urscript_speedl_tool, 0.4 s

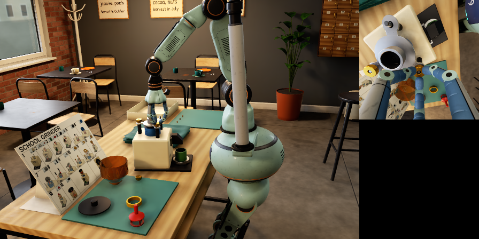R -120 495 1420, -1 100 0, 44 0 -90, 15, tips 0 -15 145, 14 7 146, -13 9 145. Base. Camera 738, -1 33 94, 100 3 0

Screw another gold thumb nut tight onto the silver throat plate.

speedl(in_tool([0.000, 0.001, -0.001, 0.01, 0.02, 2.10]), a=5)
rq_move(255)
set_thumb([0.000, 0.005, -0.002])
set_index([-0.005, -0.003, -0.003])
set_middle([0.006, -0.005, -0.002])
set_base([0.000, 0.000, 0.000])
